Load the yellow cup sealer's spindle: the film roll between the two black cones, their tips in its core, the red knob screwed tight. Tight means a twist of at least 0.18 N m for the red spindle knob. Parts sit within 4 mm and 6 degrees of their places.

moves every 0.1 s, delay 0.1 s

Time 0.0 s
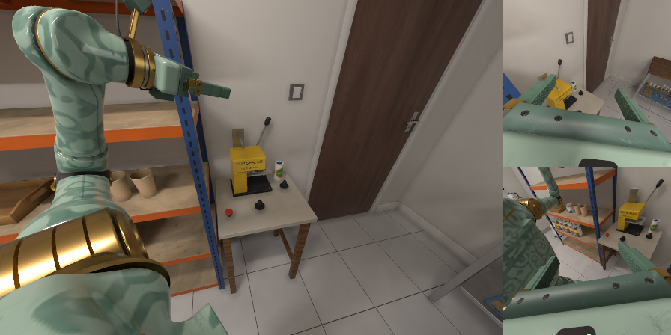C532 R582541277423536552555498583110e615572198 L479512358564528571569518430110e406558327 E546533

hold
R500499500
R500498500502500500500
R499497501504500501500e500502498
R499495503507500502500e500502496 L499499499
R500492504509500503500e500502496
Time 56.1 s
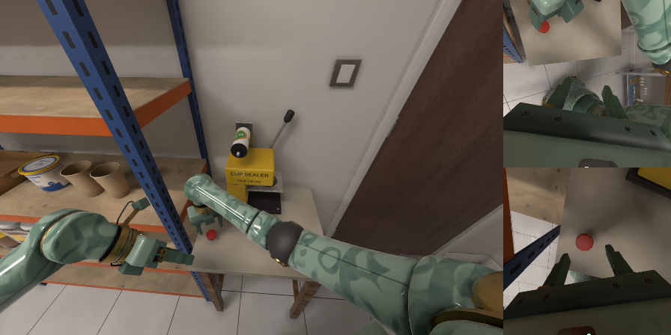C538 R463644339501600500590500544065e522592298 L460609298561577517576449460058e383580233 E478538

R499506501501496500500
R498514501501491500500
R497520502500489500500
R497523502500489500500
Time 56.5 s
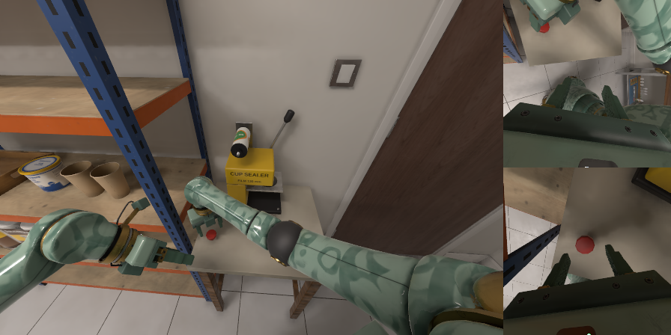C538 R462648339501600500586499552065e521592298 L460609298561577517576449460058e383580233 E478538

R498523502500493501500
R500521500
R501516500
R500510500
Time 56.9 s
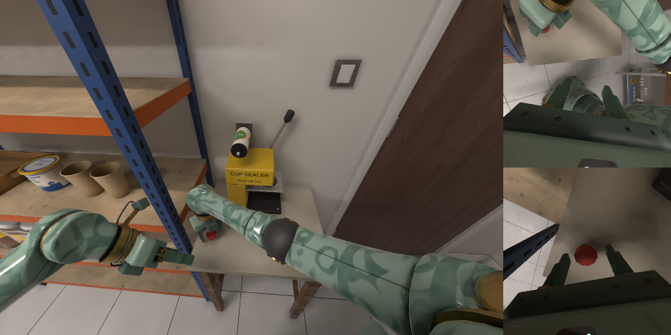C538 R461657340500600500581500559065e519589299 L460609298561577517576449460058e383580233 E478538

R500504500
R500501500
hold
R501499500501500500469
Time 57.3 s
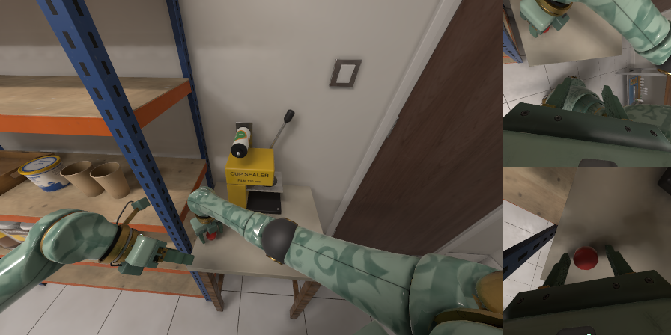C538 R461659340500600500581500558065e518589298 L460609298561577517576449460058e383580233 E478538

R500499499
hold
hold
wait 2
R500490500
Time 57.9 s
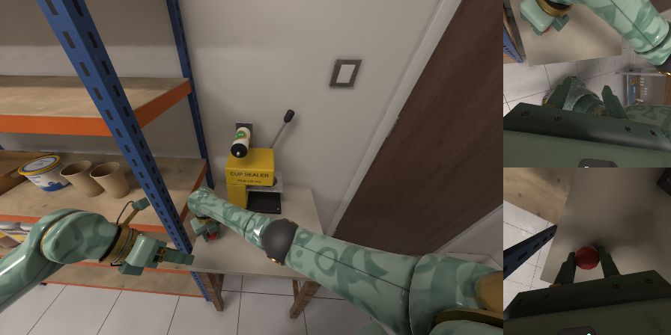C538 R461659340500600501581500559040e519590298 L460609298561577517576449460058e383580233 E478538

R501480501502500499500
R506468503508500499500
R512462504513499498500
R517458506517499497500
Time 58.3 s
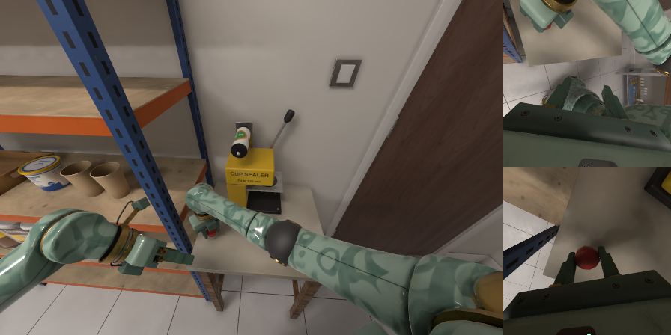C538 R462652340501600505581496558040e522592298 L460609298561577517576449460058e383580233 E478538

R520460508518500497500
R521462508519500497500
R520465508519499496500
R518468507519499496500
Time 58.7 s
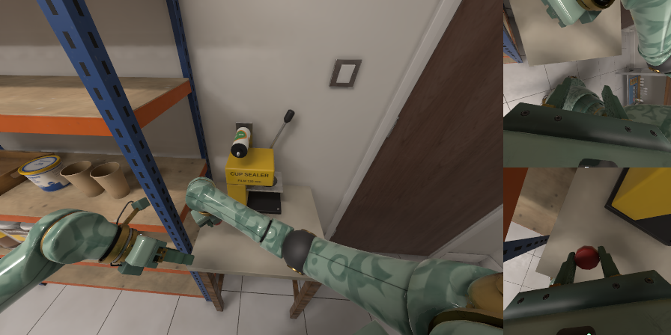C538 R470635344503595531581479555040e532599297 L460609298561577517576449460058e383580233 E478538

R517470507519500496500
R517471507519500497500
R516472507519499496500
R515473507519499496500
